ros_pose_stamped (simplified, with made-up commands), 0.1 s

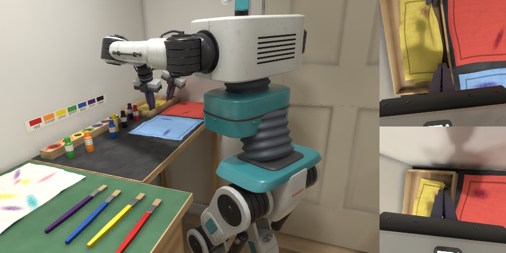R 721 -109 33, 49 1 -87, -78 -45 -44, 3. L 624 48 26, 22 -21 -95, -86 -51 -9, 2. Base. Camera -541 647 397, 77 -54 -34, -59 -80 -5
right_pose: {position: {x: 0.7207, y: -0.1091, z: 0.0328}, orientation: {x: -0.824, y: 0.507, z: -0.215, w: 0.135}}
right_gripper: {position: 0.0028}
left_pose: {position: {x: 0.6240, y: 0.0483, z: 0.0263}, orientation: {x: 0.855, y: -0.496, z: 0.151, w: 0.036}}
left_gripper: {position: 0.0019}
base: {forward: 0.0000, left: 0.0000, turn_left: 0.000}

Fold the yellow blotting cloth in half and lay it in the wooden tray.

right_pose: {position: {x: 0.7212, y: -0.1091, z: 0.0333}, orientation: {x: -0.824, y: 0.507, z: -0.215, w: 0.134}}
right_gripper: {position: 0.0000}
left_pose: {position: {x: 0.6244, y: 0.0488, z: 0.0263}, orientation: {x: 0.855, y: -0.496, z: 0.150, w: 0.035}}
left_gripper: {position: 0.0000}
